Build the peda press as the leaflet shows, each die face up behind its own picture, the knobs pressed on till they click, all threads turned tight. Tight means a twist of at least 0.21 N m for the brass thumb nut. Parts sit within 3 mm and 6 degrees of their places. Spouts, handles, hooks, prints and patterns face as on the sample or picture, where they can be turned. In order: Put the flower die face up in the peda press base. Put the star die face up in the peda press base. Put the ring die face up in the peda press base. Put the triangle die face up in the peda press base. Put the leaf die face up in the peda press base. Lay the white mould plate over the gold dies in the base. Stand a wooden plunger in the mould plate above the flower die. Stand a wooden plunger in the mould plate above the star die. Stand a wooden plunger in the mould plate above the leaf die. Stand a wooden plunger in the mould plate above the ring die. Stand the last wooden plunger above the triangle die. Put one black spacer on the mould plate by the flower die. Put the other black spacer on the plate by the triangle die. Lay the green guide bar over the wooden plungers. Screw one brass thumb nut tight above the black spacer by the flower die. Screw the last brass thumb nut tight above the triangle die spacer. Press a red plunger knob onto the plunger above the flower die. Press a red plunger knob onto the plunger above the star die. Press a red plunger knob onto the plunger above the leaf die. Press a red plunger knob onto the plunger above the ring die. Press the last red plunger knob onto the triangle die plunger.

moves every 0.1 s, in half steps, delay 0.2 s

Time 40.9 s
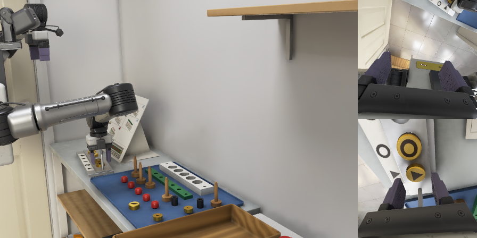C512 R420634673500600500593500536052e455558601 L363532691500600500560500420094e310517745

R544482399498496500500e514488387
R546488399e509494382
R545492401500498502500e501500382
R545494401500496500500e493504381
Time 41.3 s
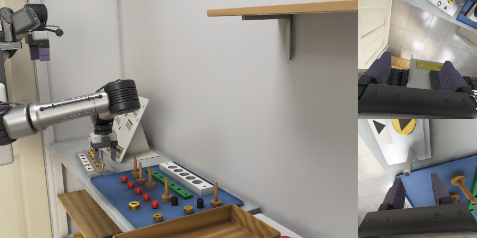C512 R430629652500600500592500539052e458555577 L363532691500600500560500420094e310517745

R546498399e485506383
R544502399498496500500
R544502399
R546504399500498500500
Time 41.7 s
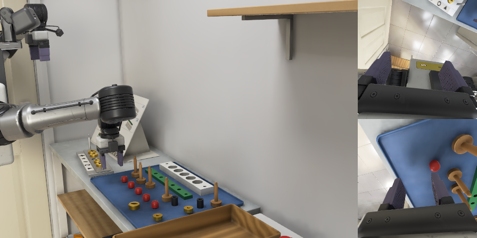C512 R439628631500600500591500540052e455556552 L363532691500600500560500420094e310517745

R546508399500496500500
R546512399
R545514401498498500500
R545518403498498500500
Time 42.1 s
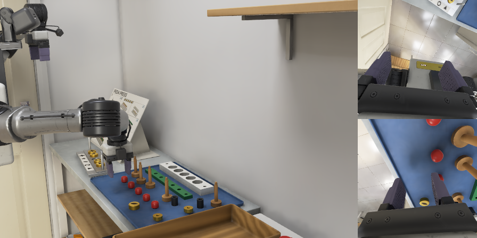C512 R449629609500600500590500543052e445563527 L363532691500600500560500420094e310517745

R543522407500496500500
R538526417
R529528432
R519526455498498498500
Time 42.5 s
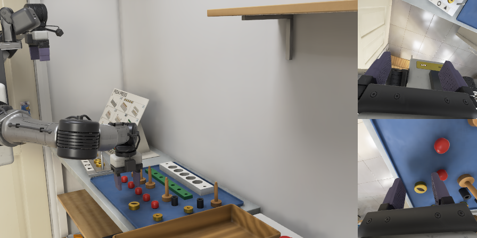C512 R458633589500600501589500545052e433571511 L363532691500600500560500420094e310517745

R512522477
R505516492500500500500
hold
hold
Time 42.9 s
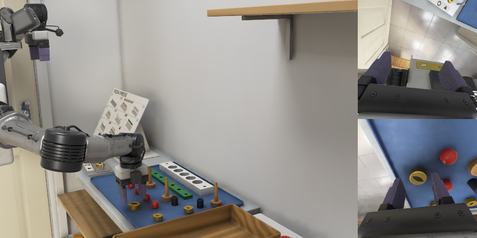C512 R462639580500600500589500546052e430573508 L363532691500600500560500420094e310517745

hold
R502510500
R502520500500498500500
R500522500
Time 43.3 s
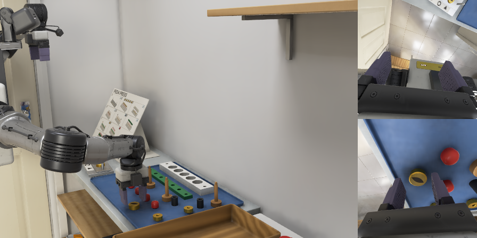C512 R462640580500600500589500546052e430573508 L363532691500600500560500420094e310517745

R500518500
R500510502
hold
R500500500
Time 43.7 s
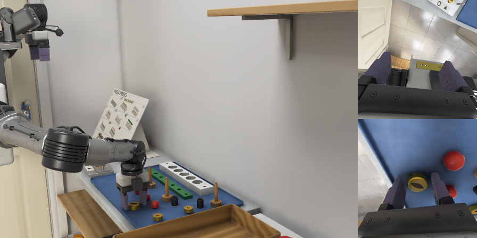C512 R462643580500600500589500546052e431573509 L363532691500600500560500420094e310517745

hold
R500500500500500500460
R500500500500500500460
R500500500500500500460
R500500500500500500460
R500500500500500500460
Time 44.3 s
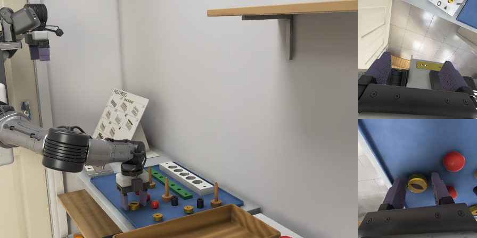C512 R462644580500600500589500546046e431573509 L363532691500600500560500420094e310517745

hold
R500498500
R498488504
R495476512
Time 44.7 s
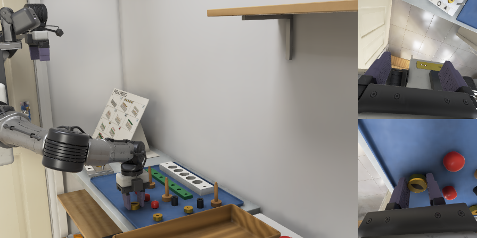C512 R462644580500600500589500546035e431573509 L363532691500600500560500420094e310517745

R486466533
R476458556500502500500
R468454578
R463454590500502500500
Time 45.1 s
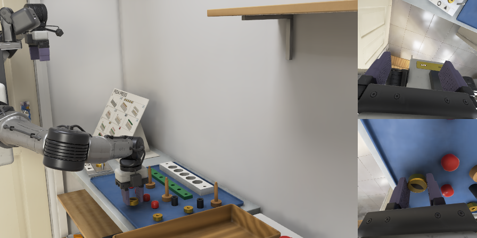C512 R460638585500600500589500546035e434571512 L363532691500600500560500420094e310517745

R459458593500502500500
R457462595
R457466595500504500500e551464592
R459468597e547462598
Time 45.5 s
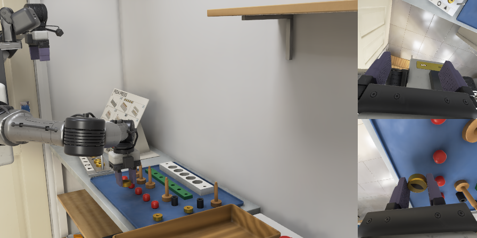C512 R452629604500600500590500545035e445565527 L363532691500600500560500420094e310517745

R459470597e541464601
R457472597500502502500e534468605
R457474597e528472606
R457476599502504500500e520474612
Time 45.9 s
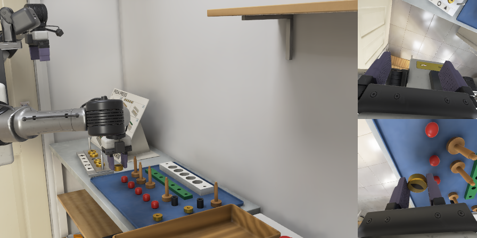C512 R443622624500600499590500543035e454558549 L363532691500600500560500420094e310518745

R457480599e512476615
R457482599e506480615
R456484601500502500500e500484614
R456488601500504500500e494490612
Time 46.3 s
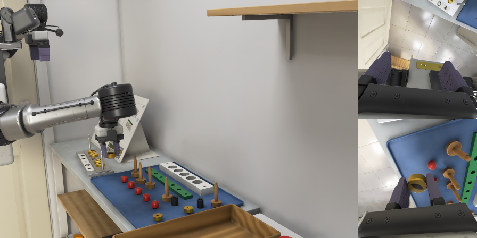C512 R433618646500600500591500541035e457552573 L363532691500600500560500420094e310517745

R456492601e486492611
R457498599502502500500e480496607
R457504599502502500500e474502606
R457510599502502500500e468510606
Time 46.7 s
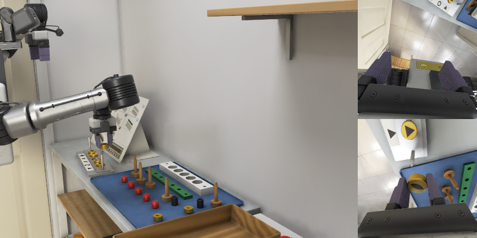C512 R424616667500600499592500539035e454551597 L363532691500600500560500420094e310517745

R457522597500504500500e464518602
R459534593e461524595
R466552582
R473566568502502500500
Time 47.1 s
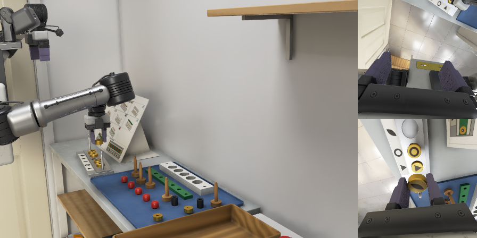C512 R415619688500600499593500537035e447554619 L363532691500600500560500420094e310517745

R483568543
R490562523
R499546508
R502528502
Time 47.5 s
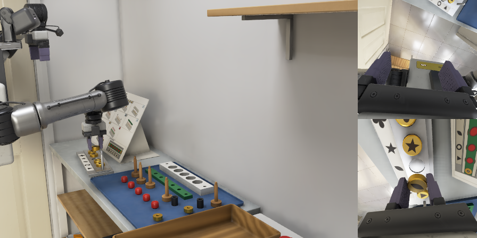C512 R409632701500600500593500536035e442564630 L363532691500600500560500420094e310517745

R502512500
hold
hold
hold
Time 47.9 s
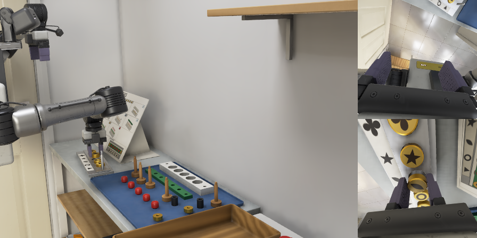C512 R409638701500600500593500536035e441566631 L363532691500600500560500420094e310517745

R500506498
R500514498
R500516500
R500512500
R500508500
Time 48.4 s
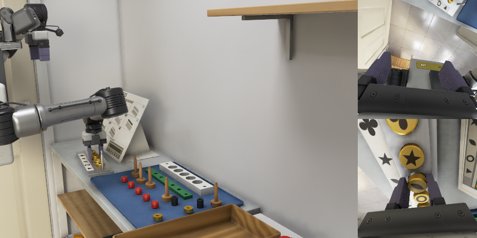C512 R409640701500600500593500536035e441568631 L363532691500600500560500420094e310517745

R500504500
Re498496504
hold
hold
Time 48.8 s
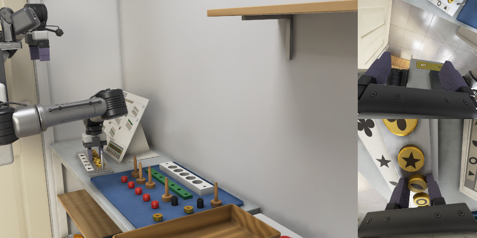C512 R409641701500600500593500536035e441568631 L363532691500600500560500420094e310517745

hold
R500502500500500500535
hold
hold
hold
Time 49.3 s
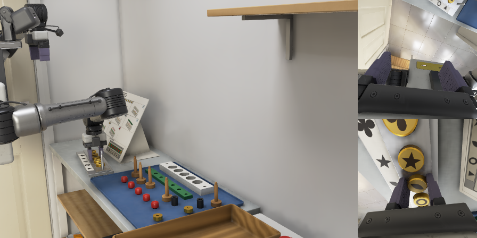C512 R409641701500600500593500536035e441568631 L363532691500600500560500420094e310517745

hold
hold
hold
hold
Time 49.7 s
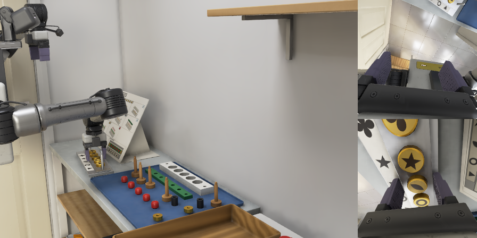C512 R409641701500600500593500536068e441568631 L363532691500600500560500420094e310517745

R500498498
R504488496
R511478493
R529466482
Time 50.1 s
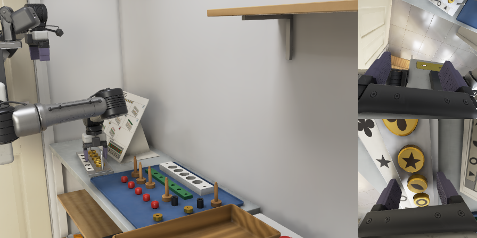C512 R409640701500600500593500536070e441568631 L363532691500600500560500420094e310517745

R551458468500498500500
R571454455e535468436
R582460448500496500500e535470428
R586466444e534476424
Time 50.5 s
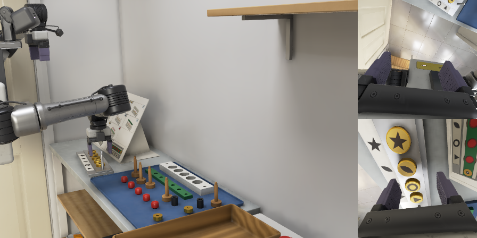C512 R419632695500600500593500537070e447562621 L363532691500600500560500420094e310517745

R588470442498496500500e530480426
R590474442
R590476442500496500500
R590480442
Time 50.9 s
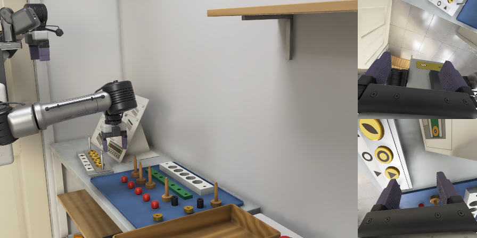C512 R438626683500600500592500540070e453558605 L363532691500600500560500420094e310517745

R591484440500498498500e515494431
R591486440500496498500e511492437
R590488442500496500500
R590492442
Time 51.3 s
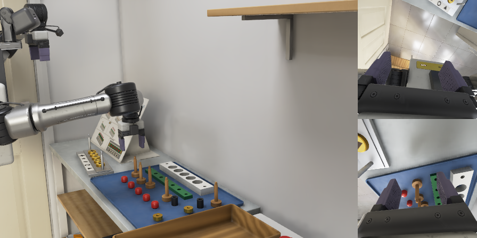C512 R457622670500600500591499542070e457557590 L363532691500600500560500420094e310518745

R593498441498498500500
R593502441498496500500e503506456
R591506440500496500500e503506462
R590512442
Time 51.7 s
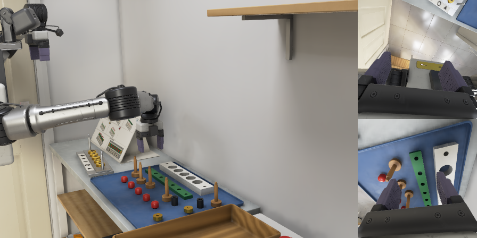C512 R477621658500600500590501544070e458559580 L363532691500600500560500420094e310518745

R588522442500498498500
R582534446500496498500
R574544453
R555552466
